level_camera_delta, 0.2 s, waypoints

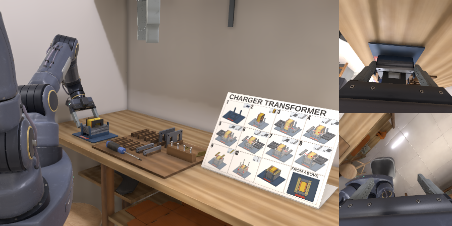R -40 12 615, 0 100 0, 20 0 -98, 110. L -367 439 1500, 42 82 -39, 67 0 74, 96. Base. Camera 493, 1 25 97, 100 -3 0

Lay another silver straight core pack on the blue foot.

R500500500500500500500 L500501500500500500510 B500500500
